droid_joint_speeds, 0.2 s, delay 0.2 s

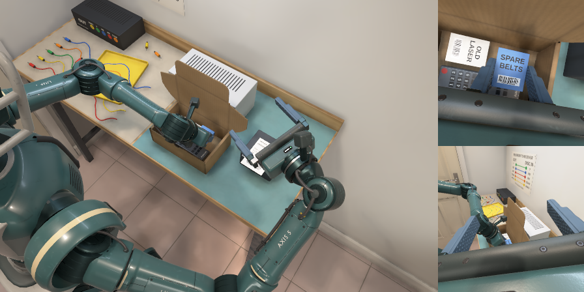R joints 48 58 -4 87 -46 82 -62, 471 -308 415, 27 96 -7, 93 -24 27, 110. L joints 79 -3 -92 81 -134 88 93, 520 -85 79, 55 7 -83, 13 -99 0, 49. Torso joints 379. Base. Camera 95 -535 1002, 39 35 -85, 68 -74 1

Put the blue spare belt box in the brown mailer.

[0.00, 0.00, 0.00, 0.00, 0.00, 0.00, 0.00, 0.00, -0.14, -0.05, -0.07, -0.24, -0.06, -0.20, -0.05, 0.59, 0.000, 0.000, 0.000, 0.00]
